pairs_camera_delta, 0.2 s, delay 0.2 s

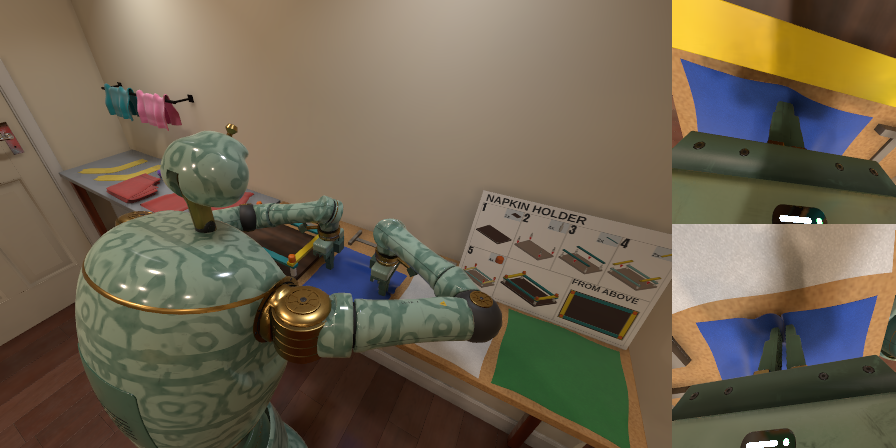R 141 196 901, 0 82 57, -51 49 -70, 7. L -20 134 991, 1 82 57, 51 -49 71, 0. Base. Camera 687, 0 -82 -57

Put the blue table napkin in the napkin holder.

R: position x=+0 y=+2 z=+2 rotation rx=-0.1 ry=+0.0 rz=+0.0 grip=-5 | L: position x=+0 y=-9 z=-5 rotation rx=+0.3 ry=-0.1 rz=+0.1 grip=+50 | base forward=+0 left=+0 turn_left=+0.0
